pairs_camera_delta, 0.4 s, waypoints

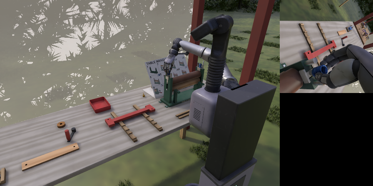R 205 -154 1353, -2 85 52, -66 38 -64, 15, tips 12 27 104, 18 54 105, 4 54 105, -11 49 102. Base. Camera 771, -3 -88 -47

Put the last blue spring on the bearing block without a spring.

position x=+1 y=+10 z=+5 rotation rx=+0.0 ry=+0.0 rz=+0.1 grip=-14 thumb thumb_x=+1 thumb_y=+10 thumb_z=-3 index index_x=-1 index_y=-6 index_z=-2 middle middle_x=+0 middle_y=-4 middle_z=-1 ring ring_x=+0 ring_y=+0 ring_z=+0 | base forward=+0 left=+0 turn_left=+0.0
